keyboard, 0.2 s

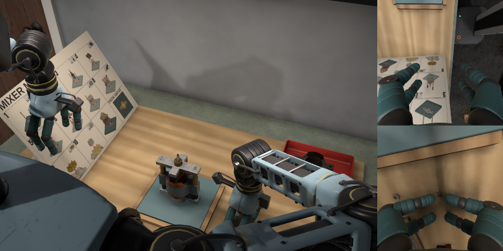R 125 765 549, 0 100 0, 55 0 84, 14, tips 18 -15 109, 19 15 109, -19 15 109, -19 -15 109. L -313 565 654, 1 100 0, -39 1 -92, 74, tips 18 45 131, 19 -45 131, -19 -45 131, -19 45 131. Base. Camera 780, -1 64 77, 100 1 0

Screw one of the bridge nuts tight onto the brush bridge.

R> a1 f1 w1
